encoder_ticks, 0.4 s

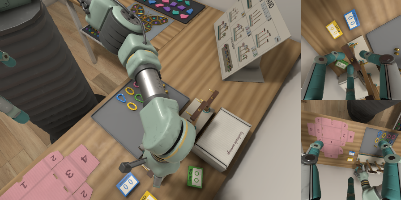R joints 106 10 -84 92 -116 122 132, 453 22 436, 0 0 -100, 0 100 0, 142, tips 0 -82 147, 71 41 147, -71 41 147. L joints 68 18 -52 39 93 -110 70, 655 247 151, -1 -7 -100, -94 -34 3, 39, tips 0 33 145, 21 -13 145, -20 -14 145. Torso joints 495. Base. Camera 742 191 690, -46 23 -86, 50 87 -3
3257,2157,1097,3093,732,3435,3554,142,0,-82,147,71,41,147,-71,41,147,2819,2250,1452,2493,3106,794,2841,39,0,33,145,21,-13,145,-20,-14,145,495,0,0,2048

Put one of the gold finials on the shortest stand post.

3257,2157,1097,3093,732,3435,3554,142,0,-82,147,71,41,147,-71,41,147,2820,2250,1452,2493,3106,794,2841,38,0,27,146,23,-14,146,-23,-14,147,495,0,0,2048
